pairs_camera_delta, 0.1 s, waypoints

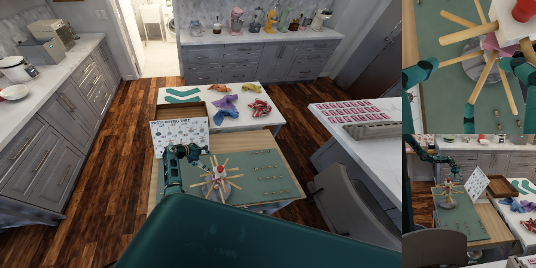R 19 165 859, 57 56 61, -47 82 -32, 99, tips 0 -58 153, 49 29 153, -51 29 153. Base. Head -75 50. Camera 1003, 0 -64 -77

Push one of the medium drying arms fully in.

position x=+1 y=-2 z=+2 rotation rx=+0.0 ry=+0.4 rz=-0.4 grip=-1 thumb thumb_x=+0 thumb_y=+0 thumb_z=+0 index index_x=+0 index_y=+0 index_z=+0 middle middle_x=+0 middle_y=+0 middle_z=+0 | base forward=+0 left=+0 turn_left=+0.0 | head pan=+0.3 tilt=+0.0
